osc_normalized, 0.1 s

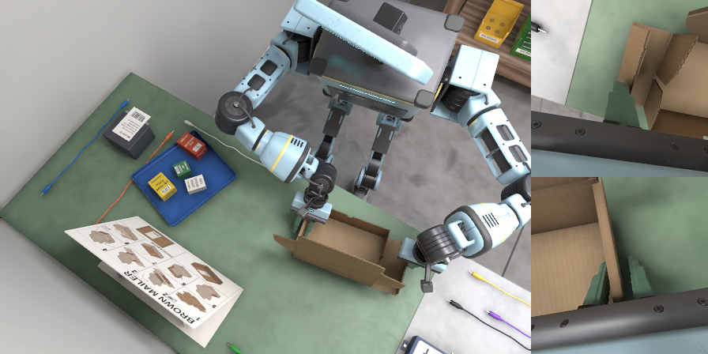R 560 -42 26, 54 -8 -84, 2 -99 11, 25. L 553 279 99, 1 0 -100, 2 -100 0, 0. Base. Camera 908 50 1232, -36 -20 -91, -40 92 -5

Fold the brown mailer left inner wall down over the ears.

[0.000, 0.000, 0.000, 0.000, 0.000, 0.000, 0.54, 0.001, -0.047, 0.038, 0.000, 0.000, 0.000, 0.65, 0.000, 0.000, 0.000]
